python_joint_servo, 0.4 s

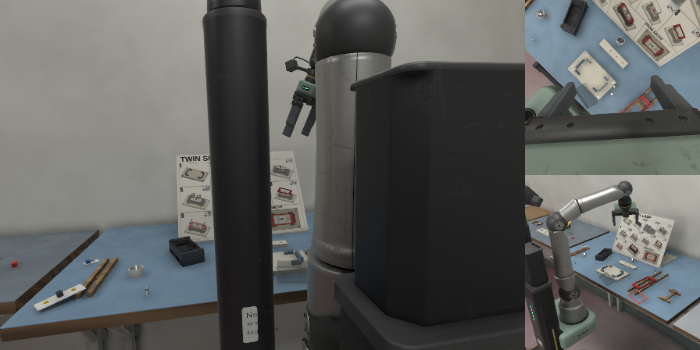R joints 10 -7 -10 86 22 91 112, 419 -53 331, 27 32 -91, 77 -64 1, 110. Torso joints 280. Base. Camera -327 177 318, 98 -18 -13, -18 -98 -3
arm.servo_j([0.176, -0.117, -0.170, 1.507, 0.387, 1.587, 1.955])
arm.gripper.move(0.110)
torso.move(0.280)
base.move(0.000, 0.000, 0.000)

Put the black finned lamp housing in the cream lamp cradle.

arm.servo_j([0.176, -0.119, -0.170, 1.508, 0.386, 1.587, 1.955])
base.move(-0.001, 0.116, -0.003)
